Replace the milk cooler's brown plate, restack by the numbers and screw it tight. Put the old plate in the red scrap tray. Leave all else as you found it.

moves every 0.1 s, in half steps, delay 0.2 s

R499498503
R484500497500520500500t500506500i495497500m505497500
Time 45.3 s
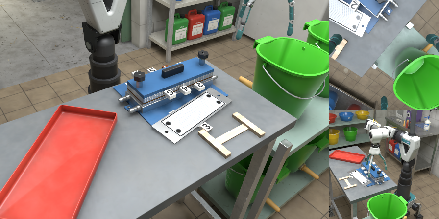C540 R576593465500600500569500572175t500404700i583548700m417548700e488535442

R462504487500550500500t500512500i490494500m510494500
R440508475500580500500t500512500i490494500m510494500e445478452
R421510468500602500500t500511500i491495500m509495500e428468445
R411510465500614500500t500511500i490495500m510495500e418462446
R407512464500620500500t500511500i490495500m510495500e415464449
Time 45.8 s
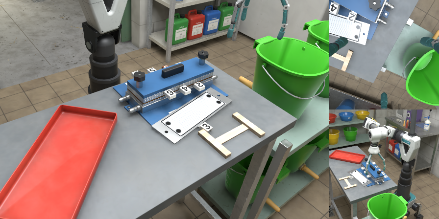C540 R570594462500600500587500549155t500416700i573542700m427542700e484533438

R408512462501622502500t500511500i491495500m509495500e413464456
R409514464501624502500t500511500i491494500m509494500e411464463
R409512464501624502500t500511500i491494500m509494500e411462469
R409512464500624500500t500511500i490494500m510494500e410464474
R409512464500622500500t500511500i490494500m510494500e410464480
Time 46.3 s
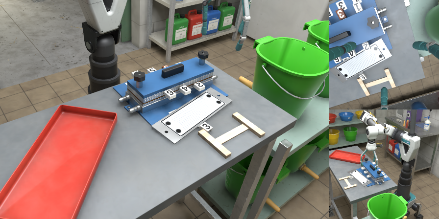C540 R552597454500600500594500467120t500434700i558534700m442534700e465525428

R409512464500622500500t500511500i490494500m510494500e409466484
R409512464501622502500t500511500i490494500m510494500e409466491
R409512464501624502500t500512500i490494500m510494500e410466495
R411514463501624502500t500512500i490494500m510494500e411468498
R413516464500622500500t500512500i489494500m511494500e413470502
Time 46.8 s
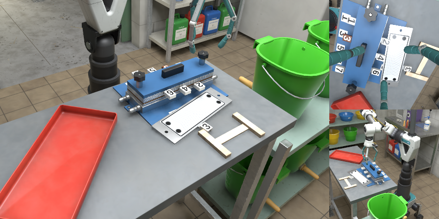C540 R533600446500600500535500407085t500452700i543524700m457524700e446517425

R426524471500602500500t500512500i489494500m511494500
R446536481500570500500t500506500i490494500m510494500
R470536491501540502500t500506500i495497500m505497500
Rt500503499i498499499m502499499
Rt500514497i486492496m514492496
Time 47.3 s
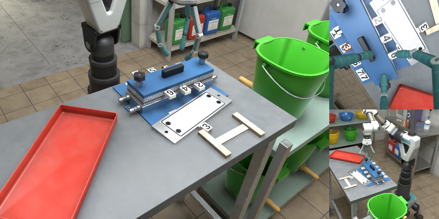C540 R517605439501600501465501406049t500469700i527515700m473515700e430511425

Rt500501500i498499500m502499500
R499498504i501501501m499501501
hold
hold
hold
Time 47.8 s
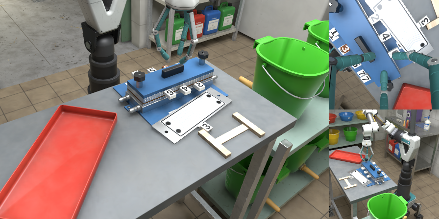C540 R516607439500600501461501408041t500473699i523513699m477513699e429512424

R499496504
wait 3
B500501500
B499509500
B497524500
R505496509498500501500 B495540500
B494552500
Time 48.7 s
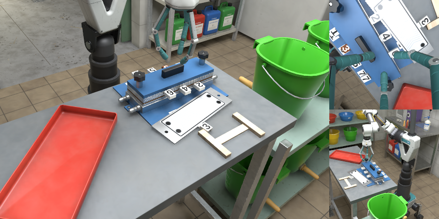C540 R516607439500600501461501408044t500472700i524514700m475514700e430512425

B493558500
B493558500
B493552500
B495541500
B496527500
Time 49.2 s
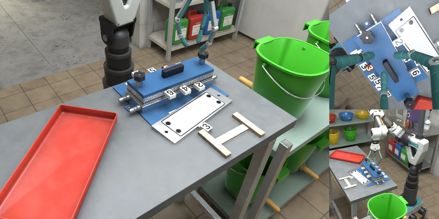C540 R534607463499600500461500408044t500472700i524514700m475514700e448511448

B498512500
hold
hold
hold
hold
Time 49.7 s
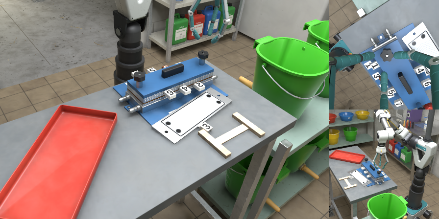C540 R542607473499600500461500408044t500472700i524514700m475514700e452512457

hold
hold
hold
hold
hold
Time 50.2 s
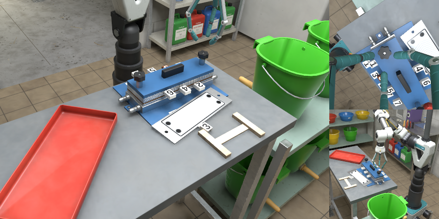C540 R541607472500600500461500408044t500472700i524514700m475514700e454511457

R499498503
hold
hold
R501520502
R501544502
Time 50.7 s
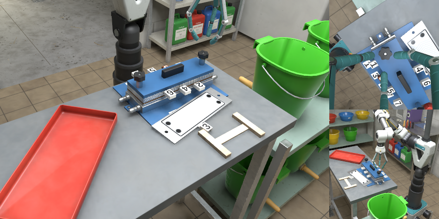C540 R541607472500600500461500408044t500472700i524514700m475514700e454511457

R503562501
R503566501t500503500i497498500m503498500
R501560502t500509500i493496500m507496500
R499552504t500512500i490494500m511494500e512514490
R499532504t500503500i498499500m502499500
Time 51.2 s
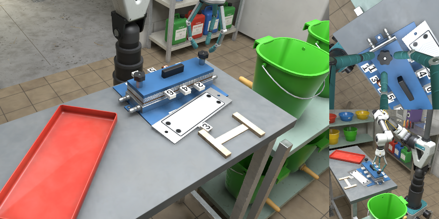C540 R541616472499600500461500408043t500472700i524514700m476514700e456514455

R501516504t500507497i489494496m511494496
Rt500519492i474485488m526485488
Rt500531486i460477479m540477479
Rt500530487i459476479m541476479
hold
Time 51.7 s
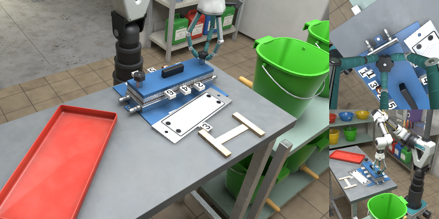C540 R541623472500600500461500408026t500483698i517510699m483510699e458516454

R499498503499474498500i460476479
R499498503499430498500
R499498503500388500500e490540468
R499498503500366500500m542478478
R499498503500356500500e489546466
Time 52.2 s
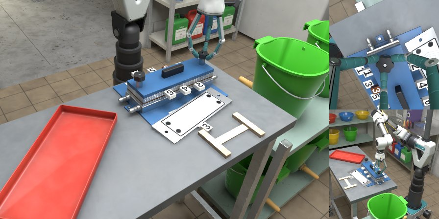C540 R541623472500600500481500402024t500484697i516511698m482509699e458517453

R499498503500354500500
R500498500500352500500i462475480e490546469
R501498502500352500500
R501498502500352500500e492542475
R501498502500352500500m542480479
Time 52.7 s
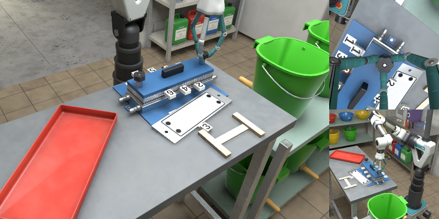C540 R541623472500600500573500432024t500483697i516510698m482509698e456526447

R503498501500352500500e495540478
R503498501500352500500
R503498501500352500500e499536484
R503498503500352500500
R503498503500350500500e500534485
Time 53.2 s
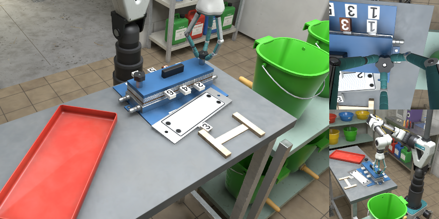C540 R541623471500600500596500529024t500483697i516510698m483509698e455534442

R503498503500350500500
R503498503500352500500e503530489
R504498505500352500500
R504498505498352501500e503526491
R504498505500352500500
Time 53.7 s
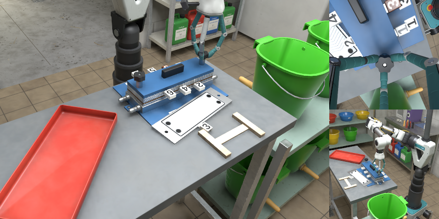C540 R541623471500600501522499598024t500483697i516510698m483509698e455541439

R502498506500352500500e501526491
R502498506500352500500
R502498506500352500500
R502498506500352500500e501530491
R502498506500376500500t500515495i479487492m522489492
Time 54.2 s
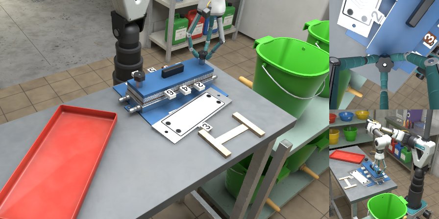C540 R541622471500600500427499568024t500483697i517509698m483510698e457546438

R500498506499422498500t500499500i499500500m500499500
R500498506499468498500i501500500m499500500
R499498504499500498500t500498500i501500500m499500500
R501498504500536500500t500499500i501500500m499501500e494492502
R501498502500582500500t500498500i501501500m498501500
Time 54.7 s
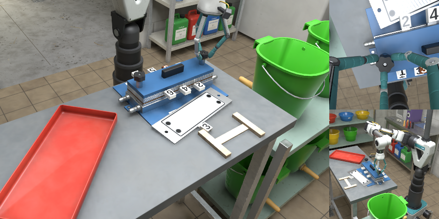C540 R541622471500600500401500511028t500481698i519511699m482510699e457550436

R501498502500620500500t500493501i505503500m494503500e491478505
R499498503500644500500t500492501i506504500
R499498503500652500500t500494501e490472507
R499498503500654500500t500497501i501501500m498501501
R498498501500654500500
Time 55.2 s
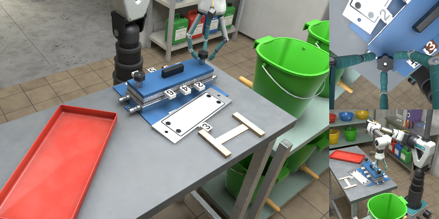C540 R541622471500600500429500570042t500473699i525514699m476513699e457547437

R499496503500654500500e494476508
R499496503500654500500
R499498503501654502500e495468512
R499498504500656500500
R499498504500656500500e493468513
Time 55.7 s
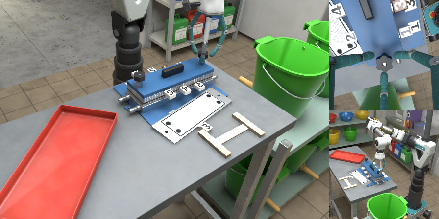C540 R541622471500600500530500596045t500471699i525514699m475514700e456541439

R499498504500656500500
R497498505500654500500e494466514
R499498504500654500500
R499498504500654500500e500464519
R501498504500654500500
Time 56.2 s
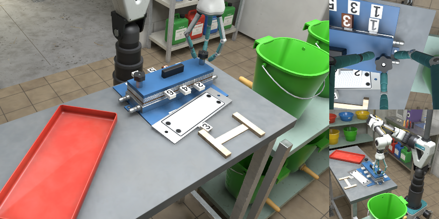C540 R541623471500600500599500517045t500471699i525514699m475514700e456535442

R501498504500654500500e500462521
R501496504500654500500
R501496504500656500500e502456527
R501498504500656500500
R501498502500656500500e504454532
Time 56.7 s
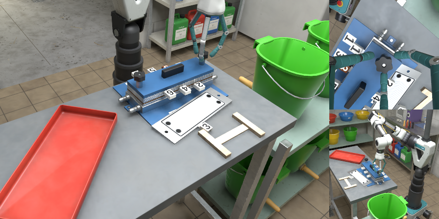C540 R541622472500600500561500421045t500471699i525514699m475514700e456526446

R501498502500654500500t500505500i496498500m506497500
R501496502500654500500t500511500i491495500m511494500e508452539
R501496502498628501500t500512500i490494500m511494500
R501498502498582501500t500506500i490494500m501499499
R501498504t500506497i491495496m512493495
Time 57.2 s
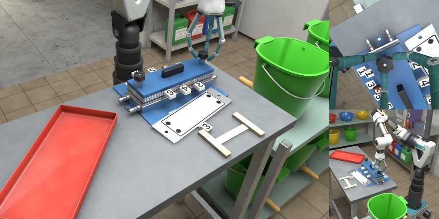C540 R541623472500600500457500410031t500479699i520511699m481511700e458517453

Rt500515493i478489490m525484488
Rt500520491i472487486m531480485
Ri472488488m530481487
R499496504500492500500t500517494i474490489m527482488
R499496504500456500500t500514495i477492491m523484490
R497496503500412500500t500512496i479493492m521485491e486534469
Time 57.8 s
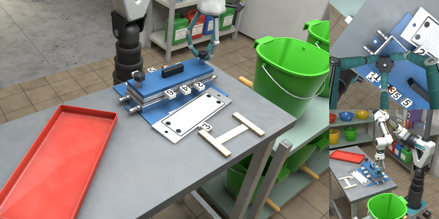C540 R541623471500600500436500423025t500483697i518508698m483511699e459513457

R497496503500378500500t500511497i481493493m520487492
R497496503500362500500t500512496i480491492m523488491e484548461
R497496503500356500500t500514496i479490492m526487490
R497496503500356500500t500516495i477489491m528486489e487546466
R497496503502356499500t500513496i480491492m524488491
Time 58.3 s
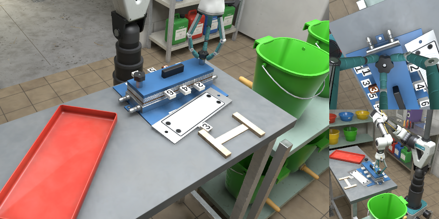C540 R541623472500600500489500401025t500482698i516510698m482509699e457519452

R499496503500356500500t500509498i485494495m518492494e491542471
R498496501500354500500i486495495
R500496500500354500500e495540476
R500496500500356500500t500509497
R500496500500356500500m519492494e497534482
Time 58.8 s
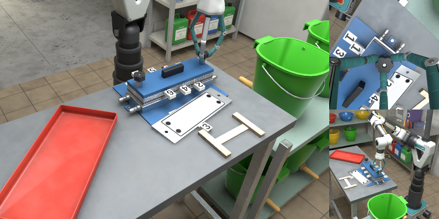C540 R541623472500600500579500439026t500482698i517510698m482509699e456528446

R501496502500356500500t500510497i484494495
R501496502500354500500t500512496i482493493m522490492
R503496501500354500500t500510497i484494494m520491493e499536484
R503496501500356500500
R503496503500356500500t500511496i482493493m522490492e500530487
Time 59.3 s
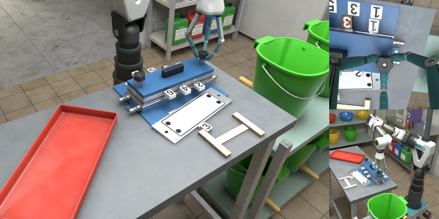C540 R541622471500600500593500535026t500482698i517510698m482510699e455535442

R503496503500356500500t500513496i479491492m524489491
R503496503500354500500t500511496i482493493m522490492e501528489
R504496505500354500500t500513496i480491492m524489491
R504496505500354500500t500514495i478491491m525488490e503528491
R502496506500356500500
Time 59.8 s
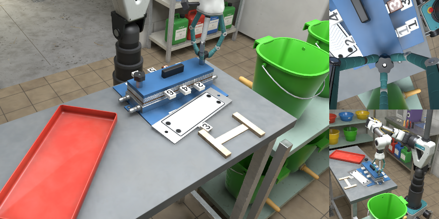C540 R541622471500600500518500598025t500482698i517510698m482510699e456542439

R502496506500356500500i478491492e500524492
R502496506500356500500
R502496508500354500500e498522492
R500496506500362500500t500510497i483493494m519491493e498524492
R500496506500402500500t500503499i494498498m507497498
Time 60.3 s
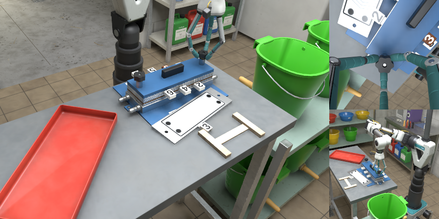C540 R541622471500600500426500567025t500482698i517510698m482510699e457547437

Rt500499500i501500500m499500500
R500496506500486500500t500499500i501501500m499501500
R499496504500514500500t500498500i501501500m498501500
R499498504500558500500t500498500i501501500m498501500
R499498503500602500500t500494500i504502500m495503500e492488502
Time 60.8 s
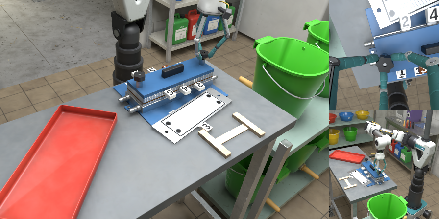C540 R541622471500600500401500511029t500481698i519511699m481510699e457550437

R499498503500634500500t500494501i505503500
R499496503500648500500t500494501m496503500e490472507
R499498503498652501500
R498498501498652501500t500498501i501500501
R501498502500652500500e492472509
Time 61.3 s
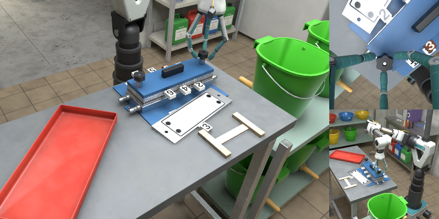C540 R541622471500600501429500570042t500474699i524514699m476513699e456547437

R499498503500652500500
R499496503500654500500
R499498503500654500500e495474510
R499498503500654500500
R499498504500652500500e496468514
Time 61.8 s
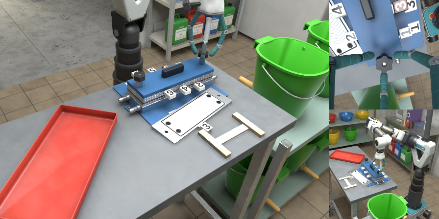C540 R541622471500600500528500596045t500472700i525514700m475514699e456541439

R500498506500652500500
R499498504500652500500e497466516
R499496504500654500500
R499496503500654500500e497464518
R499498504500654500500
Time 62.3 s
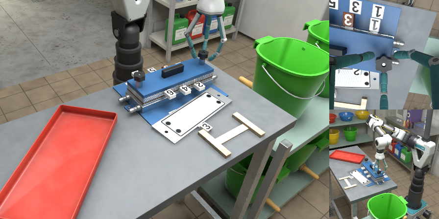C540 R541622471500600500598500521045t500472700i525514700m475514699e455534442

R501498504500652500500e501460523
R501498504500652500500
R501496504500652500500
R501496504500652500500e503458529
R501498504500654500500t500503500i497499500m502499500
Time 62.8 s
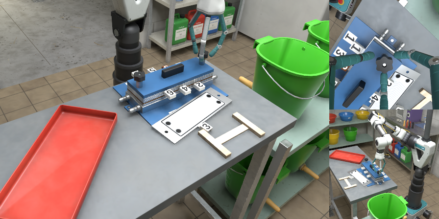C540 R541622472500600500564500423045t500472700i525514700m475514699e456526447

R501498502500654500500t500509500i492496500m507496500e508452537
R501498502500646500500t500512500i489494500m510495500
R501496502498604501500t500511500i490494500m510495500
R501496502498558501500t500501500i500500499m500501500
Rt500507497i490495496m508494497
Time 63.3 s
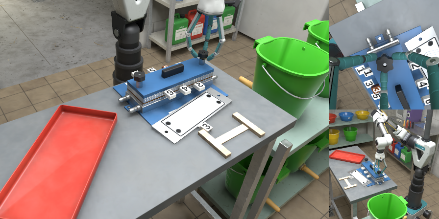C540 R541622472500600500463500407031t500480700i520512700m480511699e457517454

Rt500513495i480490492m516488493
R499498503t500519493i474486490m524484490
Rt500516494i479489492m520487492
R499498504500474500500t500512496i483492494m516490494
R499496504500428500500e492528475
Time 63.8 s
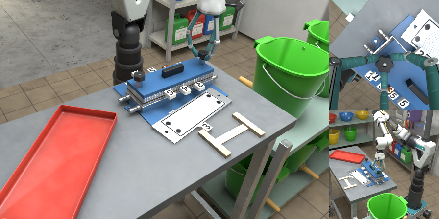C540 R541622471500600500440500420026t500482699i517509699m482510699e458514456

R497496503500384500500i483491494
R497496503500358500500e487550460
R497496503500348500500
R499496503500346500500e491550465
R499498503500346500500i484490494
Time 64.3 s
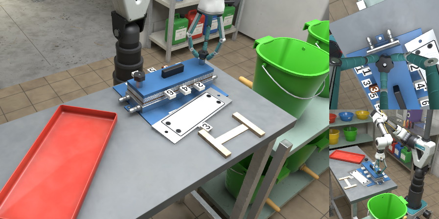C540 R541622472500600500488500401026t500482699i517510699m482510699e457520451

R499498503500344500500e494544473
R498496501500344500500
R500496500500344500500e495540476
R501496502500346500500
R501496502500346500500e500538481
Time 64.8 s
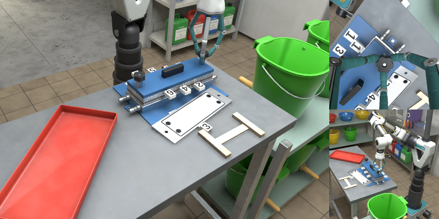C540 R541622472500600500583500444026t500482699i517510699m482509699e455529445

R501496502500346500500t500515495i482489493m519490492
R503496501500344500500t500513496i485490494m517492494e499536484
R503496501500344500500t500514496i483490494m518491493
R503496503500344500500t500513496i484491494m517491494e502532487
R503496503500344500500t500515495i481490493m519490493
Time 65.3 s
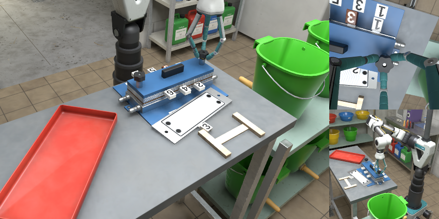C540 R541622471500600500588500548026t500482699i517510699m482509699e455537441

R503496503500344500500t500514496i483490494m518491494e501528489
R503496503499344498500t500516495i480489492m520489492
R502496506499346498500t500517494i478487491m522488491
R502496506499346498500t500518493i476487490m523487490e501532489
R502496506500346500500t500518494
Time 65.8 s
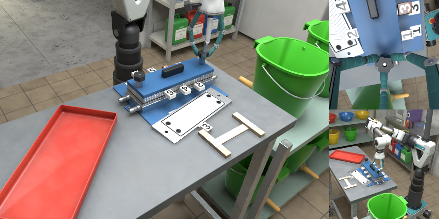C540 R541622471500600501497499600026t500482699i517510699m483510699e456543439

R502496506498344501500i477487491e504526492
R502496506500344500500
R500496506500370500500t500509497i488493496m512493496e500522494
R500496506500418500500t500499500i499500500m500500501
R500496506499466498500i501500500m499500500
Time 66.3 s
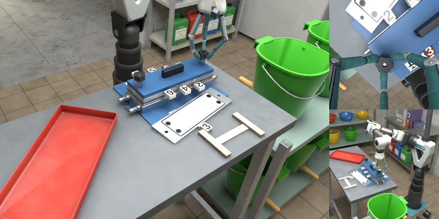C540 R541622471499600500410500543025t500482699i517510699m483510699e457549437

R499498504499498498500t500499500i501501500m499501500
R499498504500536500500t500499500i501500500m498501500
R499498503500578500500t500498500i501501500m498502500e492488502
R501498502500616500500t500492500i506503499m494503500
R501498502500636500500t500492500m495503500e492474507
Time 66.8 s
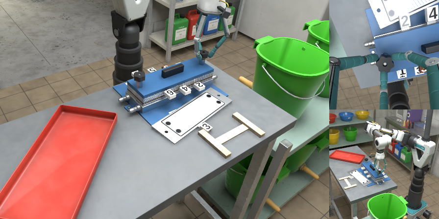C540 R541622471500600500401500516030t500480699i520511700m481510699e457550436

R499498503500642500500i504502500
R498498501500644500500
R499498503500646500500m500501500e492478507
R499498503500646500500t500500501
R499498503500646500500e495472510
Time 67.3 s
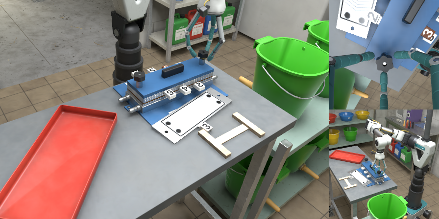C540 R541622471500600500450500587045t500471699i525514700m475514699e456545438

R499496503500646500500
R497496503500646500500e497472511
R499498504500646500500
R499498504500646500500e495470512
R499498504500646500500
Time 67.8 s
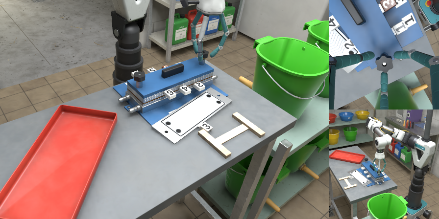C540 R541622471500600500549500587045t500471700i525514700m475514699e455540440

R499496504500646500500e498468515
R499498504500646500500
R501498504500646500500e497464518
R501498504500646500500
R499498504500646500500
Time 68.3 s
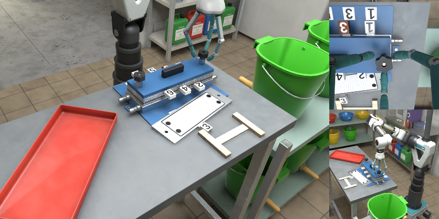C540 R541622471500600500600500502045t500471700i525514700m475514699e455533443

R501498504500646500500e498462521
R501498502500646500500
R501496504500646500500
R501496504500646500500e502460527
R501496502500646500500
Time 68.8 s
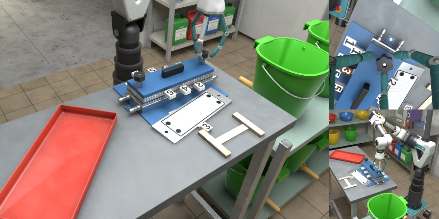C540 R541622471500600500553500415045t500471700i525514700m475514699e456525447

R501498502498646501500t500506500i495497500m504497500e507454536
R501498504498646501500t500512500i490494500m509494500
R501498504498620501500t500513500i489494500m510494500
R501496502499576498500t500506500i495497500m509495500
R499498503499536498500t500504499i494498498m504497499
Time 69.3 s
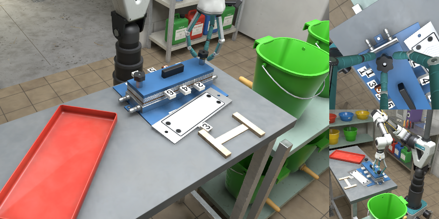C540 R541622472500600500454500411034t500477700i521512700m479512699e458516454

Rt500510496i484493494m513491494
Rt500518493i475488490m521486490
Rt500520492i473487489m523484489
R501496502500492500500i474488489
R499496503500454500500e498516486
